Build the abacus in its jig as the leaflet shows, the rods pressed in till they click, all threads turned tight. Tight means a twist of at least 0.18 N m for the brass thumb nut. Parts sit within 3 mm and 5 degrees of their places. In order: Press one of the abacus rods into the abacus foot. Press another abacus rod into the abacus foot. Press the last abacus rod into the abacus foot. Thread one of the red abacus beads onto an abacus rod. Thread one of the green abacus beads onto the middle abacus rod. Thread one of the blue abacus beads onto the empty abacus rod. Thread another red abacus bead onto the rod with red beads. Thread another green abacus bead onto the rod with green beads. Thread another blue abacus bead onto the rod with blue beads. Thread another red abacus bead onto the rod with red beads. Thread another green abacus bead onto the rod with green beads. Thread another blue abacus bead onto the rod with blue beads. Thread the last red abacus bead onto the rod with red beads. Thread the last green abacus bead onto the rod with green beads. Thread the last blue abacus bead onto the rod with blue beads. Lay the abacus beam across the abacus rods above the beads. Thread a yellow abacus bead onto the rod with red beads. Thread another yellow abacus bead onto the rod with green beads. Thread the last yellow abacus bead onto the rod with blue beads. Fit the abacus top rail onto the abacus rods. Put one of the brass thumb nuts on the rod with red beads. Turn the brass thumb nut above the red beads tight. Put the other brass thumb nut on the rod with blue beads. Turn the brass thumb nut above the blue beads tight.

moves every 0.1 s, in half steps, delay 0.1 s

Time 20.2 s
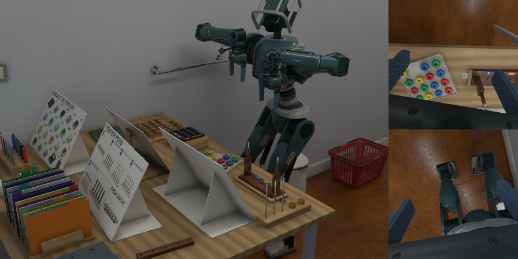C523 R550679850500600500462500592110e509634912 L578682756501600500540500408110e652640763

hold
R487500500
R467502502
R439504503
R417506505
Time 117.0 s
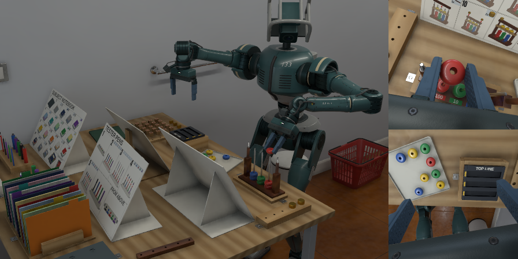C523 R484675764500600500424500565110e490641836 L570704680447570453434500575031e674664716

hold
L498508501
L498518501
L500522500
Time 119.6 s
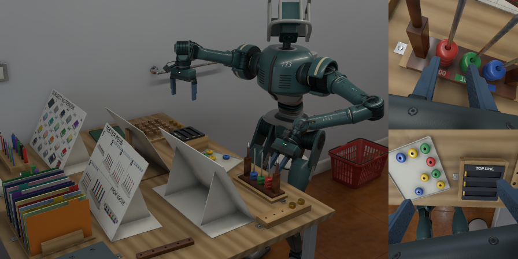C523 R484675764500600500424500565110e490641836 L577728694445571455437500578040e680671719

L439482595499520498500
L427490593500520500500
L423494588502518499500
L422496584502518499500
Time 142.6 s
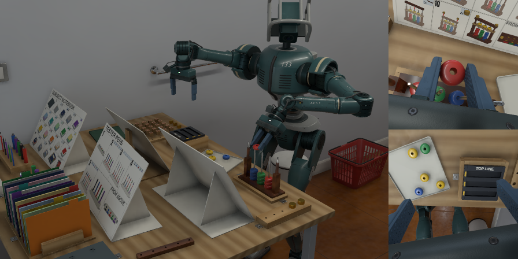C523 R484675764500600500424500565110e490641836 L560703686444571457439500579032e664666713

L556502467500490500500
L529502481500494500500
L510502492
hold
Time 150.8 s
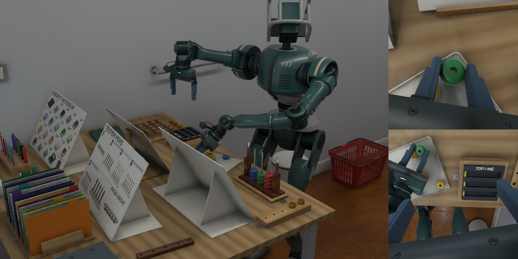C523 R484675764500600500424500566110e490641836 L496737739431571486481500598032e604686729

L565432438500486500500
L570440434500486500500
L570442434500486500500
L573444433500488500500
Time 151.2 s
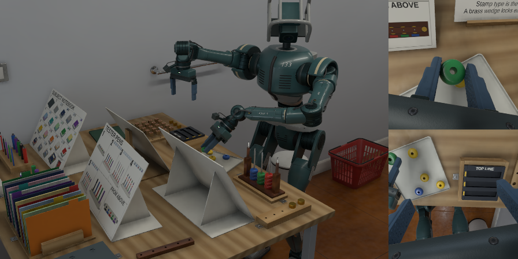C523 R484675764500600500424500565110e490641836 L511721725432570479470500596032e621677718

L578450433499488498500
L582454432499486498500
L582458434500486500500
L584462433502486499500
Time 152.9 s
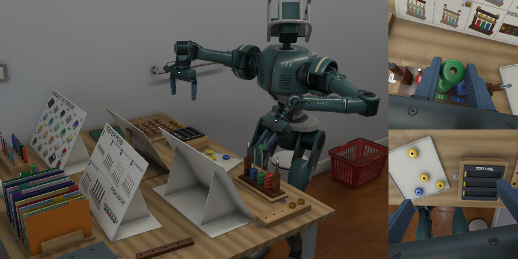C523 R484675764500600500424500566110e490641836 L564704690442571460444500583032e671667715

L500524500501498502500
L498524501
L500528500500500500500
L499532498
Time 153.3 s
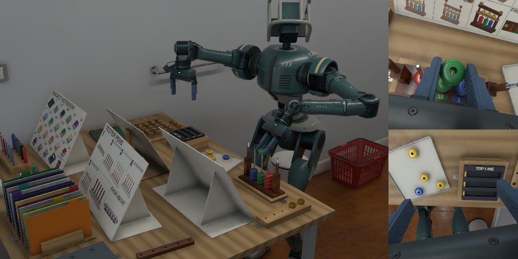C523 R484675764500600500424500565110e490641836 L564710690442570460443500582032e671668715

L500548500
L499564498
L499572498
L499568498
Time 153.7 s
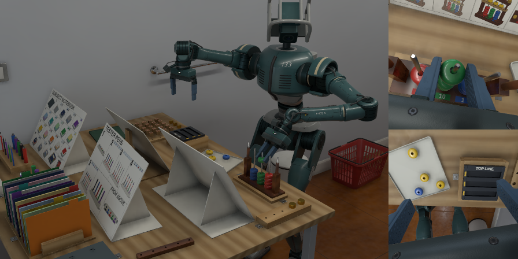C523 R484675764500600500424500565110e490641836 L564720690442571460443500582032e671671715

L499556498
L499542498500500500510
L499522498500500500503
hold
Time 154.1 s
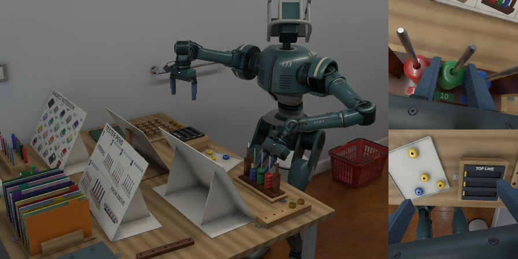C523 R484675764500600500424500565110e490641836 L564731690442571460444500583035e670676716

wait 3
L500500500
hold
hold
L515492512
L531482527
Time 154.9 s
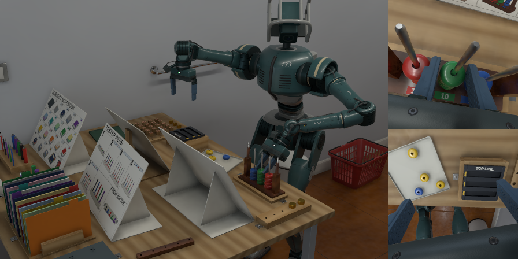C523 R484675764500600500424500566110e490641836 L564731690442571460444500583035e671676716

L539474548
L529472568
L501480585e497496499
L472488593500500500505
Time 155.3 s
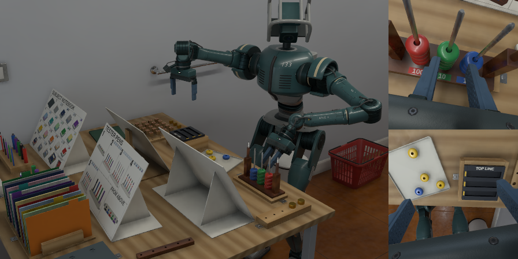C523 R484675764500600500424500565110e490641836 L571725701442571460443500582035e676674718

L453494594
L448500591
L443504589
L440508588
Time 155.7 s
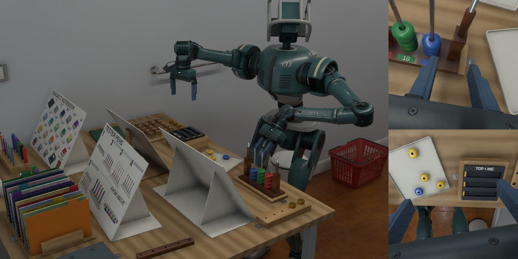C523 R484675764500600500424500566110e490641836 L562724718441570460443500582040e665678715

L437514583
L436522581
L437530578
L438536576502500499500
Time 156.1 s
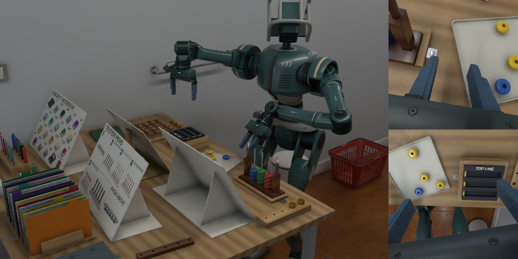C523 R484675764500600500424500566110e490641836 L548728738441570460443500582040e639689717

L439540571
L441542566
L452536554500500500500
L466526540
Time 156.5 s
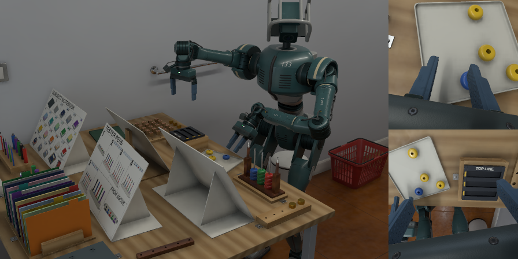C523 R484675764500600500424500565110e490641836 L537735751442571460443500582040e625695723

L482512521
L495504508
hold
hold
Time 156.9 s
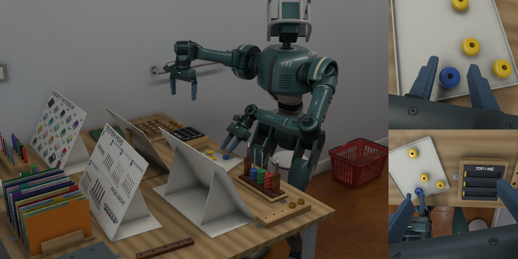C523 R484675764500600500424500565110e490641836 L532738756442571460443500582040e619698727

L500516500
L498534501
L500542500
L500534500
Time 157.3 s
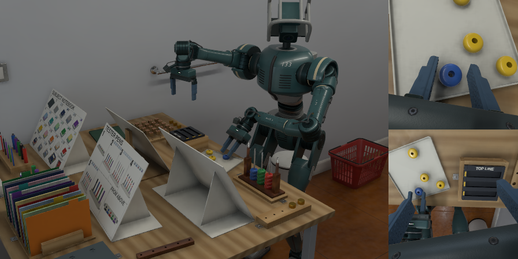C523 R484675764500600500424500565110e490641836 L532743756442571460443500582040e619699727

L500520500
L500508500
hold
L500500500500500500485
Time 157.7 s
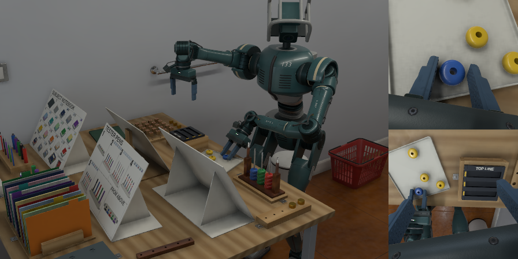C523 R484675764500600500424500566110e490641836 L532747756442571460443500582040e620701728

hold
hold
hold
hold
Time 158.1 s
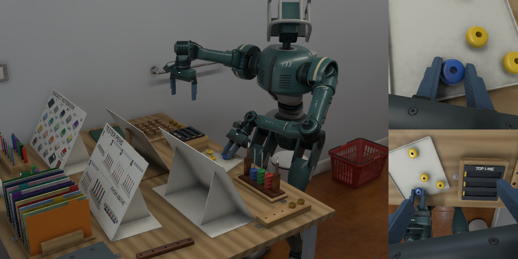C523 R484675764500600500424500566110e490641836 L532746756442571460443500582030e620701728

hold
hold
hold
L500498500
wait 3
L500480500
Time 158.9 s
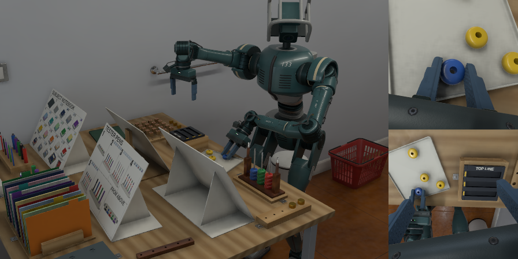C523 R484675764500600500424500565110e490641836 L532746756442571460443500582030e620701728

L504456499
L515434488
L531424474500502500500
L545424460500504500500
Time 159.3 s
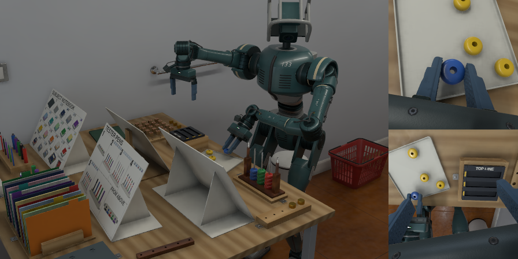C523 R484675764500600500424500565110e490641836 L534736755441571460443500583030e620698726

L555430452500504500500
L561436446500504500500
L560438444499504498500
L559442440499506498500
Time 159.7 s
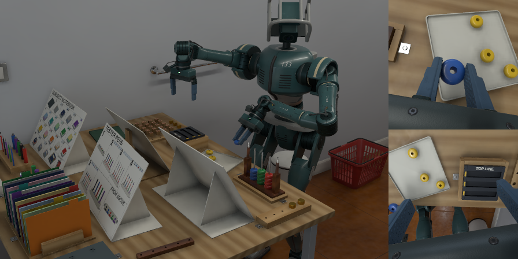C523 R484675764500600500424500565110e490641836 L545722745440571462446499584030e633688717

L556446433498506501500
L548452421498506501500
L537458414500506500500
L521466405
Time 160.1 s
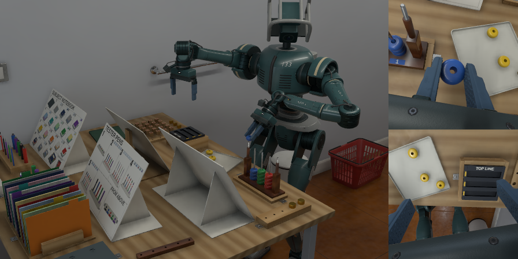C523 R484675764500600500424500565110e490641836 L556711730439571464450500586030e653678713

L507474402500504500500
L498478401500504500500
L497480405500504500500
L497484422
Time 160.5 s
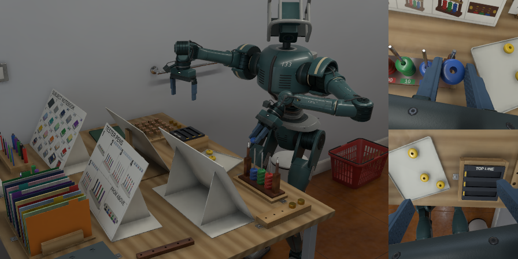C523 R484675764500600500424500566110e490641836 L558705707438571467453500588030e666671714

L498486441498502501500
L499494468
hold
hold
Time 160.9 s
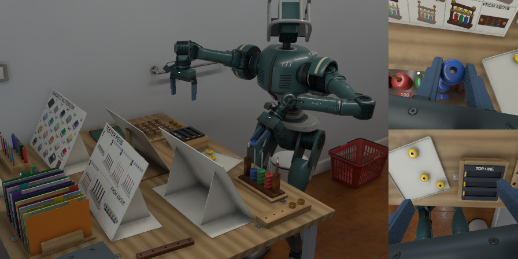C523 R484675764500600500424500566110e490641836 L557704699437571467454500589030e667670714

hold
L500500500
hold
L500508500
L499516503
L499522503
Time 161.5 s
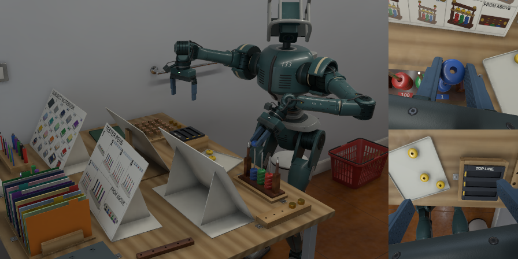C523 R484675764500600500424500566110e490641836 L558705699438571467453500589030e667670714

L499522503
L500522500
L500522500
L500530500
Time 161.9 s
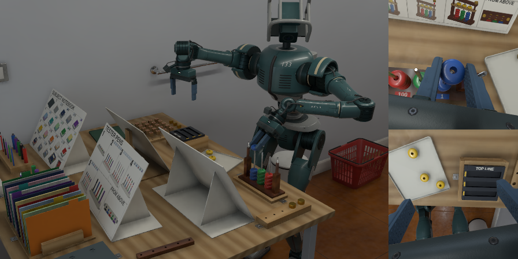C523 R484675764500600500424500565110e490641836 L557709700438571467454500589030e667672714

L500540500503500501500
L500554500
L499564498
L499562498
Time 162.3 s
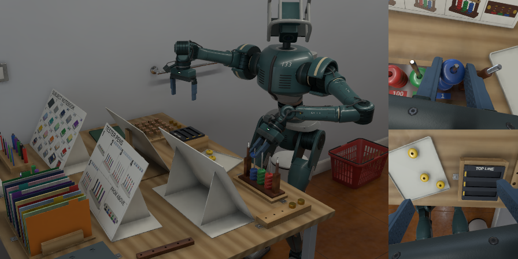C523 R484675764500600500424500565110e490641836 L557720700437571468454499589030e667676715

L500554500
L498544501
L498534501498500501510
L499520498500500500505
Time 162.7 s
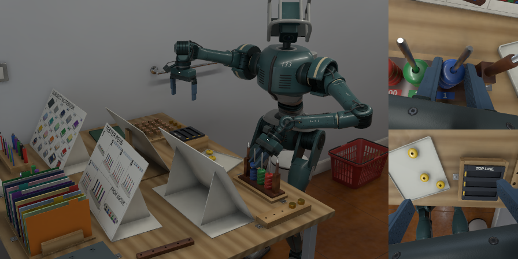C523 R484675764500600500424500565110e490641836 L557730700437571467454500589033e666680716

L499508498
L500500500500500500500
hold
hold
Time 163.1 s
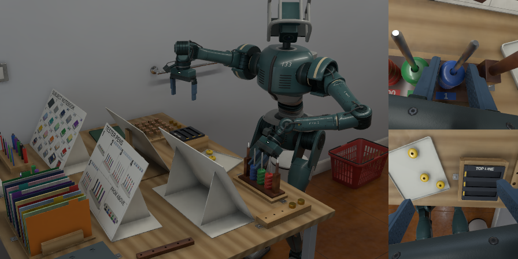C523 R484675764500600500424500566110e490641836 L557731700437571468454500589035e666680716

hold
R490518512500502500460 L516492509
R479538529500504500460 L536480517
R464560547500508500460 L552460519
R457572556500510500460 L556442514500498500500
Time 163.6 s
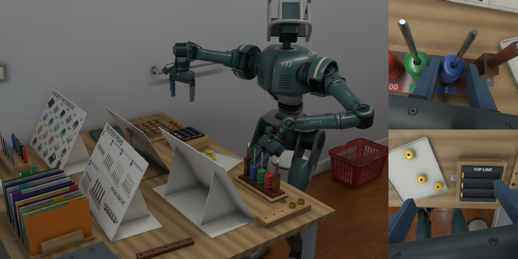C523 R482678767500600500425500567099e488643839 L561729701437571468454499589035e670679717

R452582560500510500460 L543426491500496500500
R452584562500510500460 L523416468500496500500
R451586563500510500462 L495418446500496500500
R449584563500510500500 L476428434500494500500
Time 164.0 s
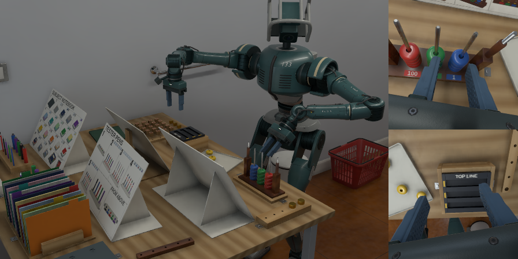C523 R473695779500600500430500572063e484651853 L570715700438570466452500588035e679672719

R449584563500510500500 L457450424e448486479
R451584563500510500500 L447472419500496500500e434492477
R451584563500510500500 L440488418e430496479
R451582563500510500500 L442494423500498500500
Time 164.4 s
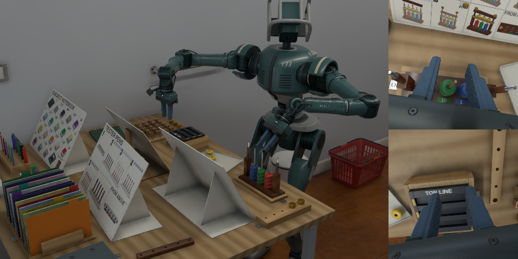C523 R462712792500600500436500576034e482659865 L562704685439571464449499586035e670669715

R452582562500510500500 L451496437500498500500
R454580560500510500500 L464498454
R460566549500508500500 L480500475498498501500
R471548536500506500500
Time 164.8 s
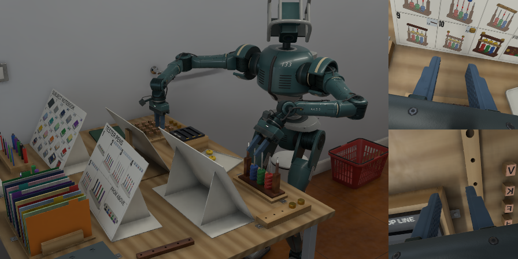C523 R451731807500600500442500581034e483666874 L551703671440571464448499585035e656669712

R486526520 L499500498
hold
R498500501
hold
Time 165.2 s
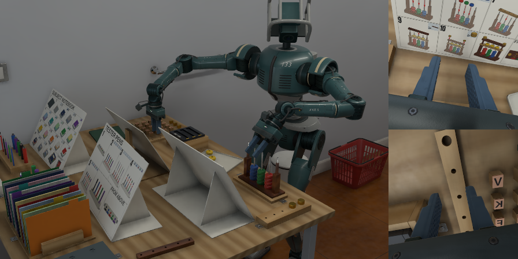C523 R448736810500600500443500582034e484667875 L551703670440571463447500585035e656669712

R500502500
R498516501500502500500
R495530504
R493538505e499506492
R497536503
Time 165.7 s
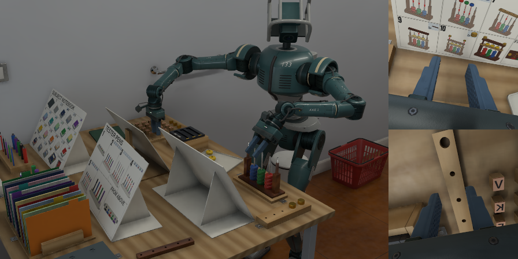C523 R448740811500600500444500583034e484668874 L551703670440571463447500585035e656669712

R500534500
R500532500
R498520501
hold
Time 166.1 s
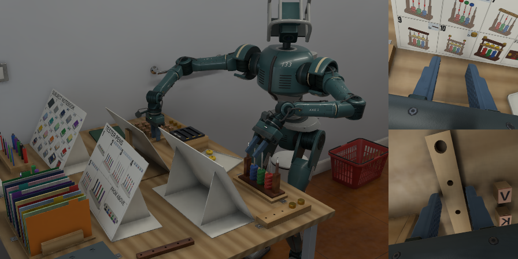C523 R447747811500600500444500583034e484670873 L551703670440571463447500585035e656669712

R500500500
R500500500500500500466
hold
hold
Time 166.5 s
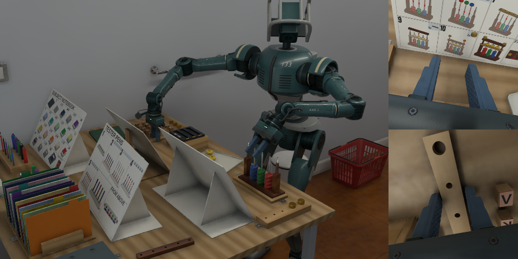C523 R447747811500600500444500583028e484670873 L551703670440571463447500585035e656669712

hold
hold
hold
R500476500
R503450497500502500500
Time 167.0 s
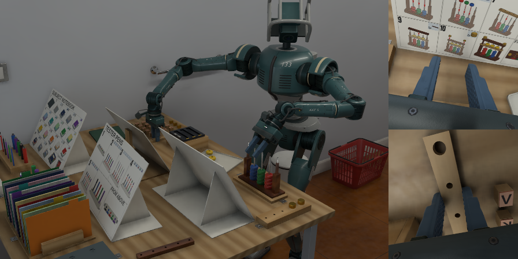C523 R447747811500600500444500583025e484670873 L551703670440571463447500585035e656669712

R513424489500510500500
R525418480500520500500
R539420467500528500500
R550430456502536499500
